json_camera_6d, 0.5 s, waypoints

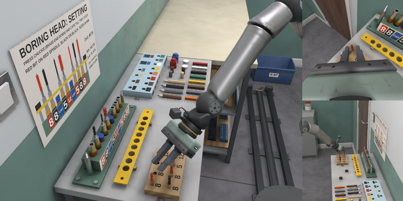R 23 183 768, -64 77 6, -53 -49 69, 21. Base. Camera 1515, -2 -81 -59
{"arm": {"position": [0.023, 0.183, 0.768], "rotation": [-0.556, -0.410, -0.723, -0.530, -0.494, 0.689], "gripper": 0.021}, "base": [0.000, 0.000, 0.000]}

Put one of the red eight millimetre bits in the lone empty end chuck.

{"arm": {"position": [0.007, 0.221, 0.778], "rotation": [-0.554, -0.411, -0.724, -0.533, -0.493, 0.687], "gripper": 0.021}, "base": [0.000, 0.000, 0.000]}
